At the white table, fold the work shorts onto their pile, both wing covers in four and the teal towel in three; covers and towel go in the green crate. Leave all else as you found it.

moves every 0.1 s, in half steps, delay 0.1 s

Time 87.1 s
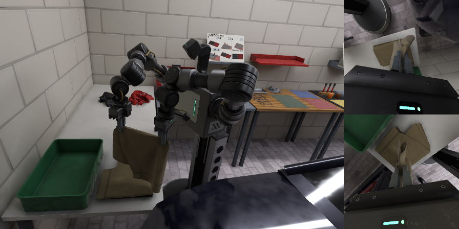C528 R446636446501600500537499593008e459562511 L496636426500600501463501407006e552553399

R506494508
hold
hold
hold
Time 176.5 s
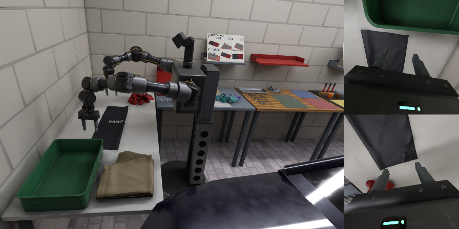C528 R378680654506600497401507509070e427596682 L383680513499600496400499506060e442596500

R498434470494536506500e514456506 L518434528492528502500
R498438462494536506500e514460504 L520438530492528502500
R498442460492536508500e512468506 L522444532492528502500
R498448456492534508500e512468502 L524448538492528502500
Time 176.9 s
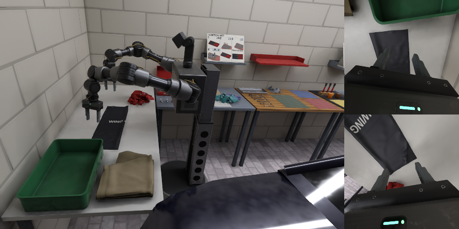C528 R377667647500600492406503535070e430586684 L387667519495599490404498526060e445584502

R498452452494534506500e510470492 L526452540492528502500
R500458448494534506500e504478488 L528458538494528502500e516454514
R500466448494532506500 L528468536494526502500e518454516
R500476452494528506500 L528476534494522500500e518458520
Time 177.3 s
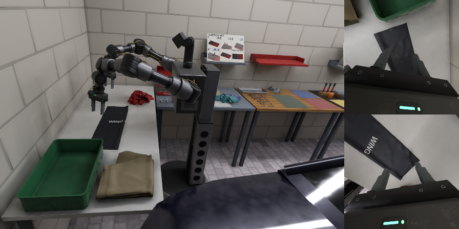C528 R377657637492599488418500557070e432580683 L392657527491599486411498546060e448575504

R500484456496524506500 L526482534494520500500e514468518
R500490462496520504500 L520488530496518500500e510478512
R500492468496518504500 L518492524498514502500
R500496474498514502500 L514496516498510500500
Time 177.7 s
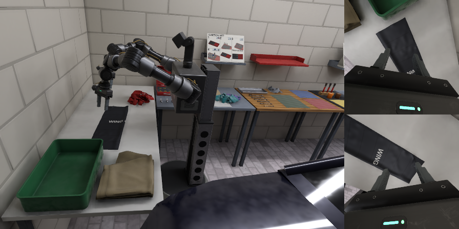C528 R377654628486598486429500570070e431579680 L397653534488598484419500558060e451567508

R500496482498508502500 L510496512498506500500
R500498490
L502500504
R500500500500500500500
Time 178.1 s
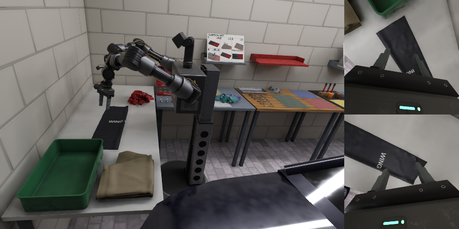C528 R378653625484598486433500574070e431579678 L399653536487598483421500561060e452566509

R500500500
R500500498500502500506 L502500500500502500516
R500504490500504500500 L506504508500506500500
R498510480502506498500e496494474 L512508520500510502500
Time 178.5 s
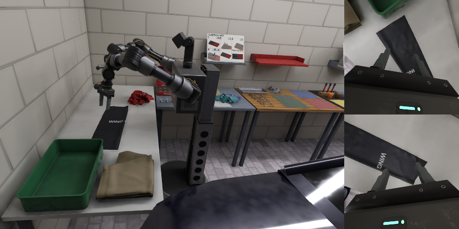C528 R377653624484598486434500575072e431579678 L399653537487598484422500562064e452566509

R496516468502510498500e494490458 L518516532498514502500
R494522458502516496500 L524522542498520502500
R492532448502520496500 L528532554498526504500
R492542440502524496500 L532540562498530504500
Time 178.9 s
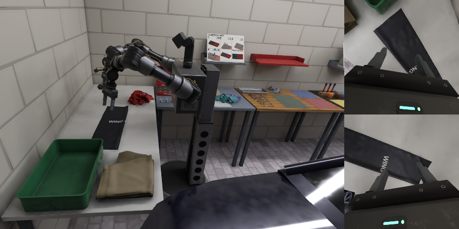C528 R377657617486598489441500581076e429579670 L403657544483597484430499571076e451566511

R492548438502526496500 L532548566496532504500
R494552440502526496500 L530550566496534504500
R496554444502526496500 L526554564498534506500
R496560446502526494500 L522558564498534506500
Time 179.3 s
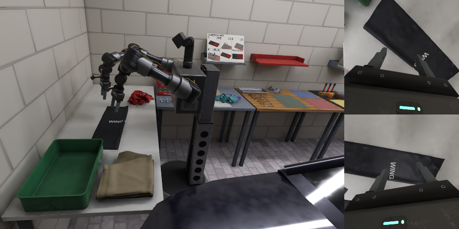C528 R375668604487599493457501590076e426586655 L409667558477596486449500586076e448570518

R498562450504526494500 L518562560498534504500e484532550
R500564454504526496500 L514564558498534504500
R500572456502522498500 L512570558498530504500
R500578458500520498500 L508576558500524504500
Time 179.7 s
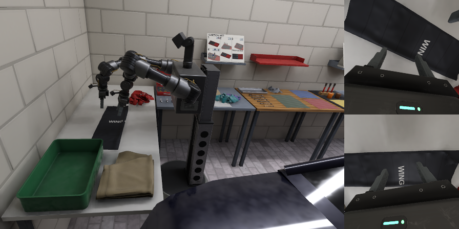C528 R375681594490600498475500597076e425597639 L412681571471595491472500596076e444577528

R502580464500518498500 L504580554500520504500
R502576468500516498500 L502578546500518504500e480578532
R502570474500512498500 L502568538500516504500e484574522
R500558482500510498500 L502556528500514502500e488566512
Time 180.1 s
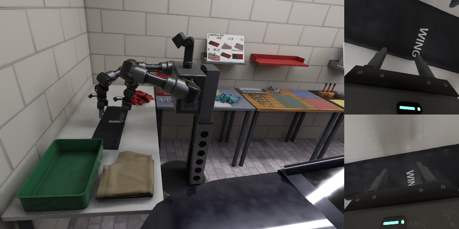C528 R376698586492600499487500599076e426610626 L413697582467594495486500599076e440592537

R500542488500508500500 L502542520500510502500e490560502
R500528492 L500530516500506502500
R500516496500502500500 L500516508
L500506502
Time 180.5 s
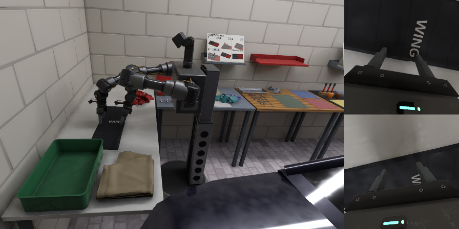C528 R376706584493600499492500600076e429619619 L413706586466594497492500600076e438604539

hold
hold
hold
R500504500 L500502500
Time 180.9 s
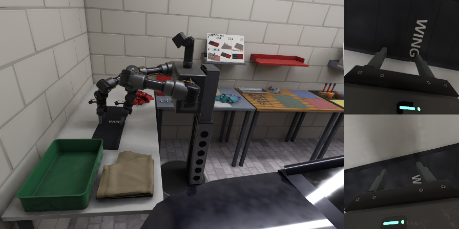C528 R376707584493600499492500600076e429620618 L413706586466594497492500600076e438604539

R500508500 L500508502
R502514500 L500514502
R502518500 L500516502
R500520500 L500518502502500500500
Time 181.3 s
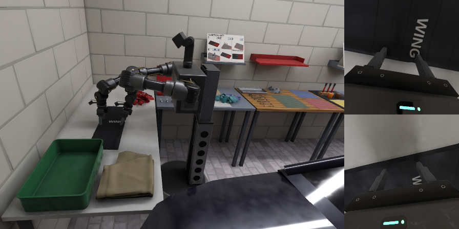C528 R376709584493600499492500600076e430621618 L413708586466594497492500600076e438606540

R500518500 L500518502
R500514500502500502500 L500514500
R500510500 L500510500
R502506500 L500506500
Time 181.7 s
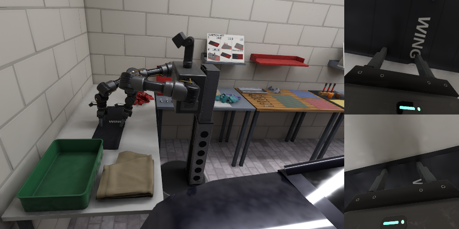C528 R376712584493600500492499600076e430624617 L413711587466594498492500600076e437609540

L500504500
hold
hold
R500504500500500500497 L500504500500500500497
hold
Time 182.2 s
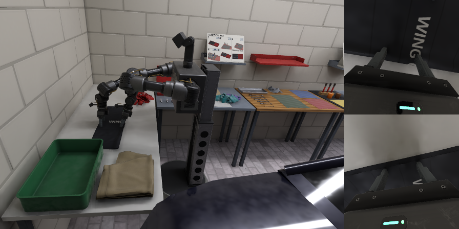C528 R376712584492600500492500600076e430624617 L413712587466594497492500600076e437609540

hold
R500504500500500500497 L500502500502500498497
hold
R500504500500500498497 L500502500500500500497
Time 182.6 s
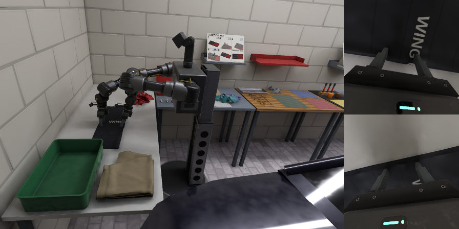C528 R376712584492600500492500600070e430624617 L413712587466594497492500600070e437609540

hold
R502504500500500500497 L500502500500500500497
hold
R500504500500500500497 L498502500500500500497
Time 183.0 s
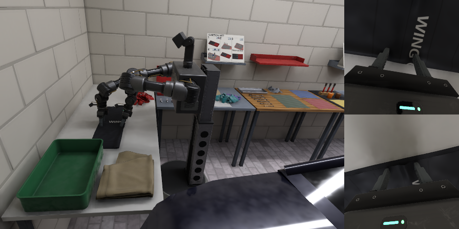C528 R376712584493600500492500600064e430624617 L413712587466594497492500600064e437609540

hold
R500504500500500500497 L500502498502500500497
hold
R500504500500500500497 L500502500500500500497
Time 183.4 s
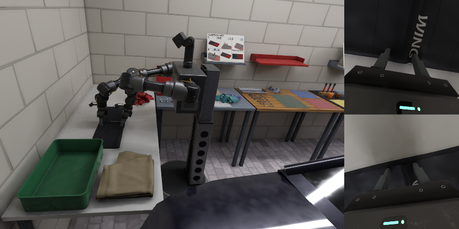C528 R376712584493600499492500600059e430624617 L413712587466594498493500600058e437609540

hold
R500504500500500500497 L500502500500500498497
hold
R500504500500500500497 L498502500500500500497
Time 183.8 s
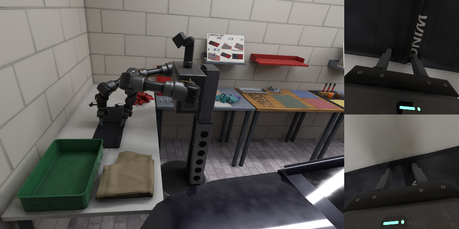C528 R376712584492600500492500600053e430624617 L413712586466594498493500600052e437609540

hold
R500504500500500500497 L500502500500500500497
hold
R500504500500500498497 L500502500500500500497
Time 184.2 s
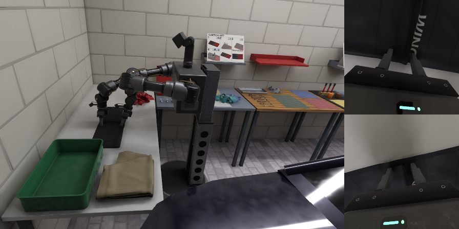C528 R376712584492600500492500600048e430624617 L413712586466594497493500600047e437609540

hold
R502504500500500500497 L500502500500500500497
hold
R500504500500500500497 L500502500500500500497
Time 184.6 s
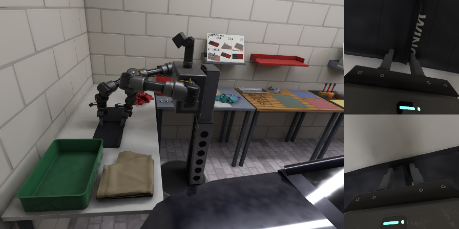C528 R376712584493600500492500600042e430624617 L413712586466594497493500600041e437609540

hold
R500504500500500500497 L500502500500500500497
hold
R500504500500500500497 L498502502500500498497
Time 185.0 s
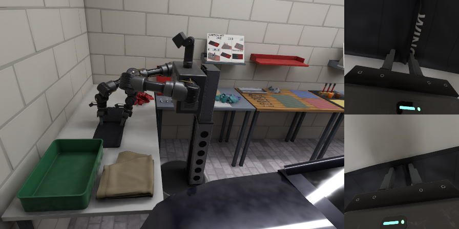C528 R376712584493600500492500600037e430624617 L413712586465594497492500600035e437609540

hold
R500504500500500500497 L500502500502500500497
hold
R500504500500500500497 L500502500500500500497
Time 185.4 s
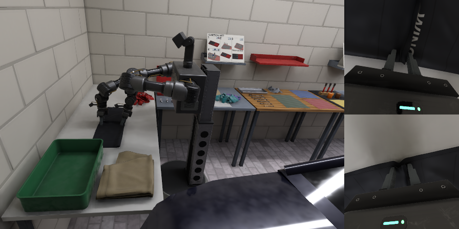C528 R376712584492600500492500600032e430624617 L413712587466594498493500600029e437609540

hold
R502504502500500500497 L500502500500500500497
hold
R500504500500500500497 L498502500500500500497
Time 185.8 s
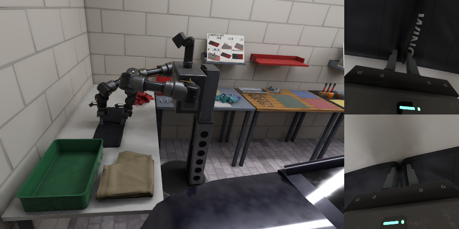C528 R376712584492600500492500600026e430624617 L413712587466594498493500600024e437609540

hold
R500504500500500498497 L500502498500500500497
hold
R500504500502500500497 L500502498500500498497
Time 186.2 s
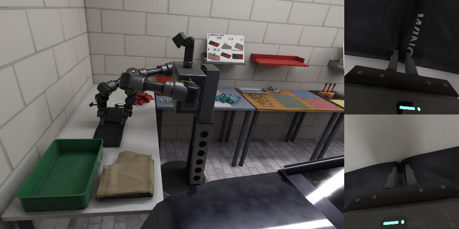C528 R376712584493600499492500600021e430624617 L413712587465594498493500600018e437609540

hold
R500504502500500500497 L500502500500500500497
hold
R500504502500500500497 L498502500500500500497
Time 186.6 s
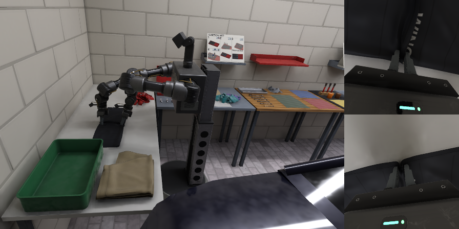C528 R376712584493600500492500600016e431624616 L413712587466594498493499600014e437609540

R500504500
R500504500500500500497
hold
R500504502500500500497
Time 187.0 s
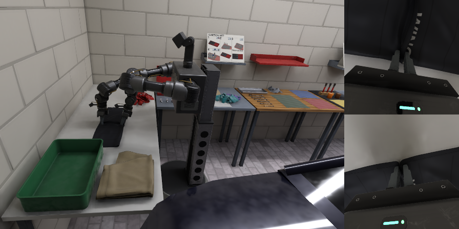C528 R376712584493600500492500600011e430624617 L413712587466594498493499600012e437609539

hold
R498504500500500500497
hold
hold
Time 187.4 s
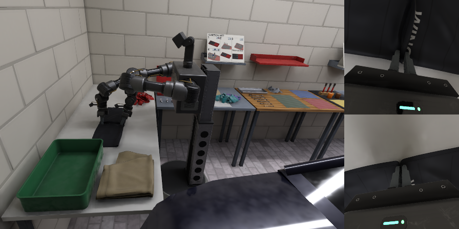C528 R376712584493600500492500600004e430624617 L413712587466594498493499600012e437609539

L500502500498500500495
hold
R500504502500500500504
R500502500 L500500498500500500497
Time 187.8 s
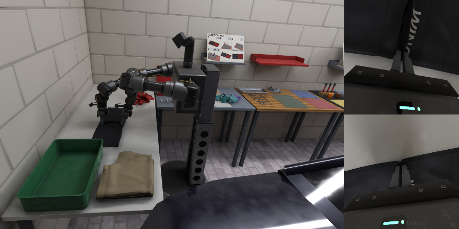C528 R376712584493600500492500600004e430624617 L413712587465594497493500600006e437609540

hold
L500500500
hold
hold
L500500500500500498504
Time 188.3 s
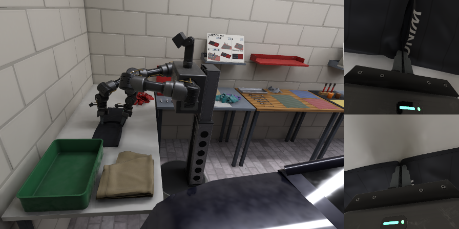C528 R376712584493600500492500600004e430624617 L413712586465594497493500600003e437609540

hold
hold
R498496500 L500494500
R500490500 L500488502500498500500
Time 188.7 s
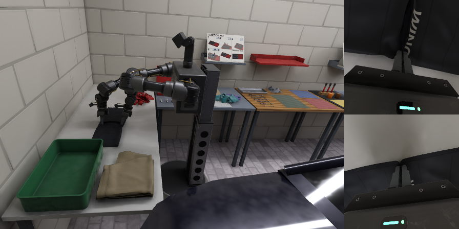C528 R376712584493600500492500600004e430624617 L413711586466594498493500600003e437609540

R500482500500498500500 L500482502
R500474498500496500500 L500476504500496500500
R500464498500496500500 L500468504
R500460496500496500500 L502462502498496500500
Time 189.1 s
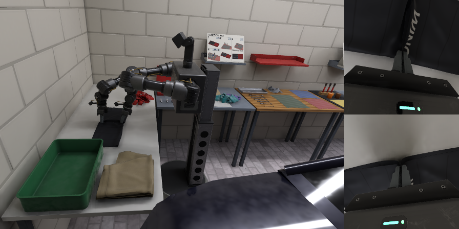C528 R376708583493600499490500600004e430621618 L412707587466594497490500600003e437607540

R498452498498496500500 L500454500496496502500
R500446498 L500448500496496502500e508458512
R498438498494498504500 L500442500494498504500e512448514
R498434498492500504500 L500434500492500506500
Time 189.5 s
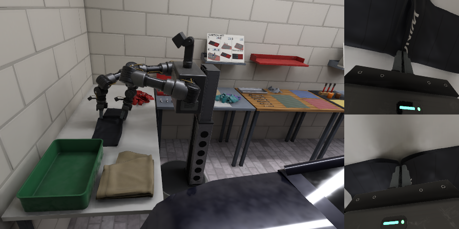C528 R376697583493600498488501599004e428614621 L412697587465593494488502599003e439599541

R498428498492500504500 L498430500492500506500
R496428496492500504500 L496428498492500506500
R494426494492500506500 L496426496490500506500
R494426496490502506500 L496426496490500506500
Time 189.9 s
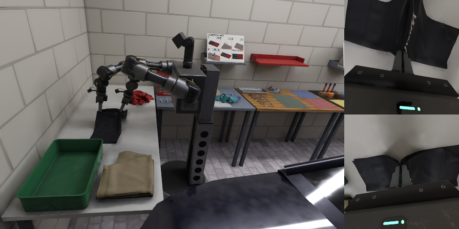C528 R375682582489599492488506599004e426603629 L412682587461591489488507599003e442588544

R496426498490500504500 L496426498492500506500e532430520
R494424500490500504500 L494424498490500508500e538424522
R494424496490502506500 L494424496490502508500e536436520
R494426494492502508500 L496426496490502508500e538440518
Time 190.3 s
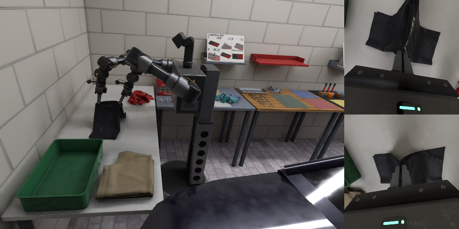C528 R374666582485598485488513598004e426594635 L410666586456588482488514598003e448574547

R492428494492502510500 L494426494490502508500e546436520
R490426494490502510500 L492426494490502510500e544442518
R490426492488502510500 L490426494490502510500
R488426492488502510500 L490426492490502510500
